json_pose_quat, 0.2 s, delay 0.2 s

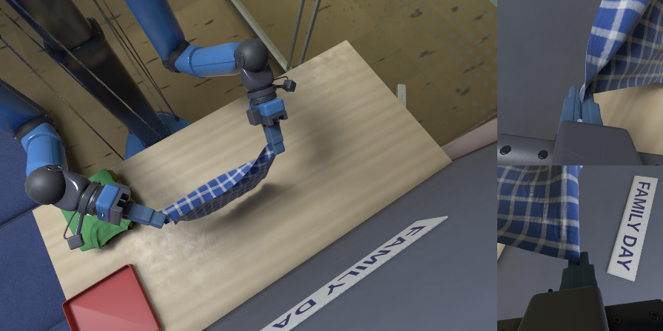R 565 -8 385, 72 61 -34, 4 46 89, 2. L 554 315 346, 78 -16 -61, -62 -9 -78, 5. Base. Camera 721 128 993, -25 15 -96, 54 84 0
{"right": {"position": [0.565, -0.008, 0.385], "rotation": [0.323, 0.217, 0.790, 0.474], "gripper": 0.002}, "left": {"position": [0.554, 0.315, 0.346], "rotation": [0.244, -0.638, 0.630, -0.371], "gripper": 0.005}, "base": [0.000, 0.000, 0.000]}

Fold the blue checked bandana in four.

{"right": {"position": [0.565, -0.008, 0.382], "rotation": [0.323, 0.201, 0.795, 0.472], "gripper": 0.001}, "left": {"position": [0.557, 0.317, 0.362], "rotation": [0.260, -0.634, 0.637, -0.353], "gripper": 0.002}}
